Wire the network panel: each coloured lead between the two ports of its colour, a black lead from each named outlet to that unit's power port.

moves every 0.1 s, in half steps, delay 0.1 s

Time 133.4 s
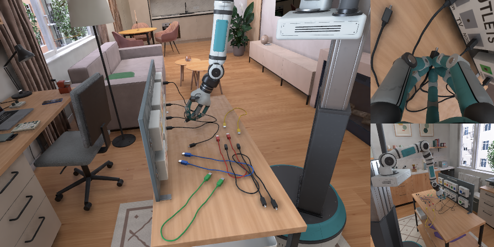C529 R497627496449586501496496600010t500487646i511496645m507510645r493512646l488494646e554476502

R485500495483530513500
R483500494481530512500
R479500492481526512500
R467500492486520514500
R454500492491512514500
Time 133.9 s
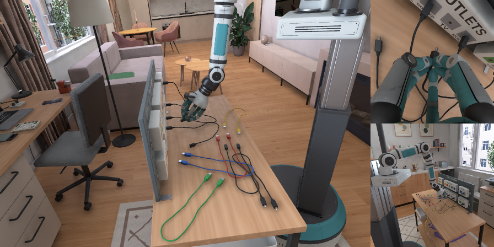C529 R491627494440580502522514596010t500487646i511496645m507510645r493512646l488494646e553479500

R451502493494506511500
R458502498497502509500
R477500500
R496500501499500502500
hold
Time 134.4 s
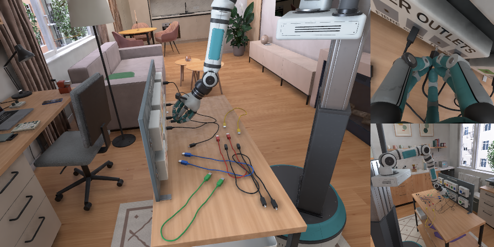C529 R480627493434575502525520595010t500487646i511496645m507510645r494512646l488494646e552484500

hold
R496500501499502502500
R487500500499504502500
R488502498
R494504500
R496506501
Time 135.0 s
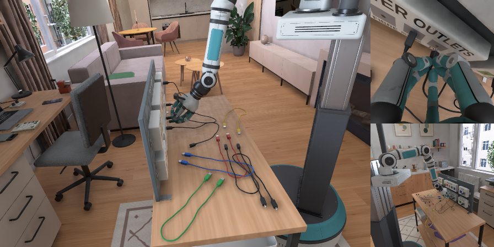C529 R478627493433575503527520594010t500487646i511496645m507510645r494512646l488494646e552485500

R496506501
R494506500
R492502499
R492500499
hold
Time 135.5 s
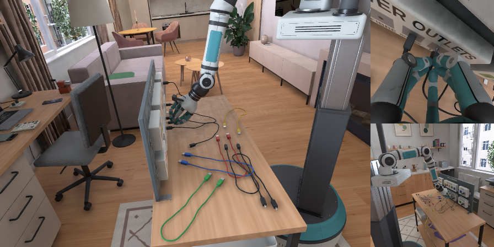C529 R476629493434575503527520594010t500487646i511496645m507510645r493512646l487495646e552487500

hold
R497498501500498513500
R499498502499494525500
R502498501500492530500
R502498501500492530500
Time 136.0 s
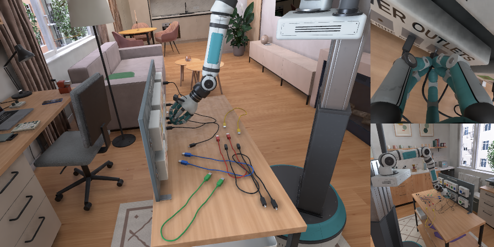C529 R476629493428569501523522595010t500487646i511496645m507510645r493512647l487495646e552489500

R500496500498494529500
R501498503498494529500
R499498502499492532500
R499498502500492530500i498501499
R496498501499496519500
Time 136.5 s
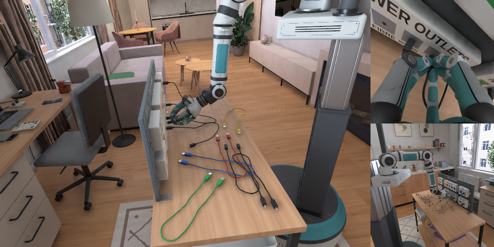C529 R476628493414551496512527596010t500487646i511496645m507510645r493512646l487494647e551499501

R491498501
R487496500r501496498
R485496501
R481496499
R478494501
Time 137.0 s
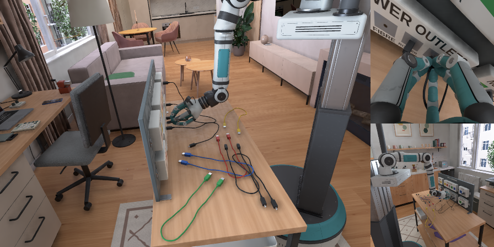C529 R476628492409542494506528596009t500487646i511496645m507510645r494512646l487494646e551502501

R476494502
R474494501
hold
hold
hold
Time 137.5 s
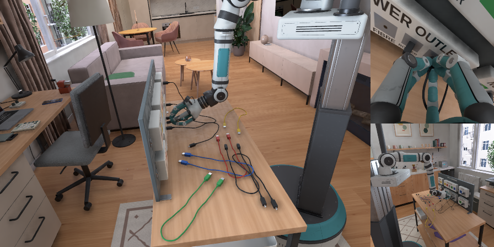C529 R475627492410543494506528596009t500487645i511496645m507510645r493512646l487494646e551502501

R480498503
R483502505
R485504507
hold
R482498504
R480496503
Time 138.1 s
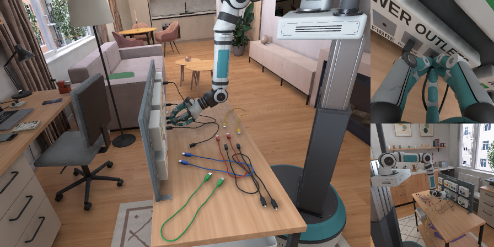C529 R475628493410542494506528596009t500487645i511496645m507510645r493512646l487494646e550503501

hold
hold
hold
R490496503
R497496503
R503498503
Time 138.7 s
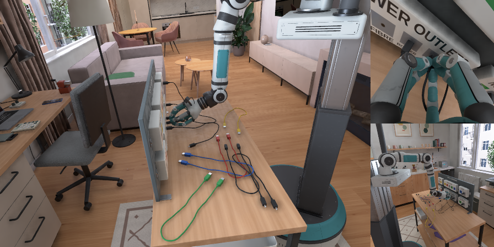C529 R475628493409542494506528596009t500488645i511496645m507510645r493512646l486494647e550503502

R508498503
R508496503t500499500i501500500m500501500r500498499l503502498
R508494503t500495501i505498501m503504501r497502500l498501499
R510492502t500492501i508498501m505506501r495505500l496500499
R510490502i507498501m504506501l496500499
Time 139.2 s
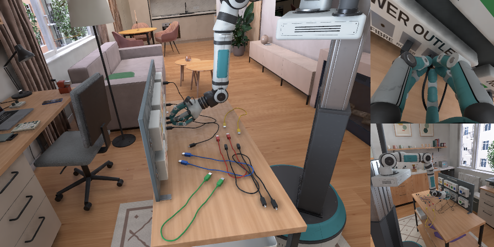C529 R475627493409541494506528596014t500485646i513496646m508512646r492512646l484493647e550503501

R512486502m503504501l496500500
R516480502
R529474502l499500500
R540470502
R552472504
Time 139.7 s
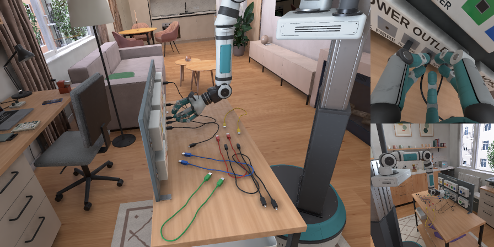C529 R481622494409541494506528596025t500479646i519494646m512516647r488516646l480494646e551497501

R557476506
R554482505
R544488503
R525494503
hold
